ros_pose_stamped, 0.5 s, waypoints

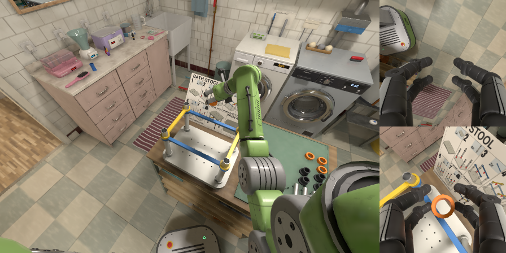R 650 -213 310, 55 23 -80, 26 -96 -9, 37, tips 18 -27 146, 18 27 147, -18 27 147, -18 -27 147. L 163 585 162, 0 0 -100, 26 97 0, 34, tips 18 25 146, 18 -25 146, -18 -25 147, -18 25 147. Base. Head -9 52. Camera 106 -11 817, 61 -10 -79, -17 -99 0
right_pose: {position: {x: 0.6500, y: -0.2134, z: 0.3100}, orientation: {x: -0.942, y: -0.113, z: -0.304, w: 0.084}}
right_gripper: {position: 0.0371}
right_thumb: {thumb_x: 0.0184, thumb_y: -0.0265, thumb_z: 0.1464}
right_index: {index_x: 0.0184, index_y: 0.0266, index_z: 0.1469}
right_middle: {middle_x: -0.0184, middle_y: 0.0271, middle_z: 0.1466}
right_ring: {ring_x: -0.0184, ring_y: -0.0267, ring_z: 0.1467}
left_pose: {position: {x: 0.1629, y: 0.5851, z: 0.1616}, orientation: {x: -0.129, y: -0.992, z: -0.001, w: 0.002}}
left_gripper: {position: 0.0342}
left_thumb: {thumb_x: 0.0182, thumb_y: 0.0251, thumb_z: 0.1465}
left_index: {index_x: 0.0184, index_y: -0.0252, index_z: 0.1464}
left_middle: {middle_x: -0.0184, middle_y: -0.0250, middle_z: 0.1465}
left_ring: {ring_x: -0.0184, ring_y: 0.0250, ring_z: 0.1465}
base: {forward: 0.0000, left: 0.0000, turn_left: 0.000}
head: {pan: -0.166, tilt: 0.908}

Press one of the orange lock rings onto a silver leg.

right_pose: {position: {x: 0.6893, y: -0.1123, z: 0.3296}, orientation: {x: -0.874, y: -0.322, z: -0.333, w: 0.149}}
right_gripper: {position: 0.0373}
right_thumb: {thumb_x: 0.0183, thumb_y: -0.0264, thumb_z: 0.1469}
right_index: {index_x: 0.0184, index_y: 0.0264, index_z: 0.1469}
right_middle: {middle_x: -0.0184, middle_y: 0.0231, middle_z: 0.1456}
right_ring: {ring_x: -0.0184, ring_y: -0.0244, ring_z: 0.1458}
left_pose: {position: {x: 0.1631, y: 0.5850, z: 0.1616}, orientation: {x: -0.129, y: -0.992, z: -0.001, w: 0.002}}
left_gripper: {position: 0.0346}
left_thumb: {thumb_x: 0.0182, thumb_y: 0.0253, thumb_z: 0.1465}
left_index: {index_x: 0.0184, index_y: -0.0255, index_z: 0.1465}
left_middle: {middle_x: -0.0184, middle_y: -0.0247, middle_z: 0.1466}
left_ring: {ring_x: -0.0184, ring_y: 0.0246, ring_z: 0.1466}
base: {forward: 0.0001, left: 0.0001, turn_left: 0.000}
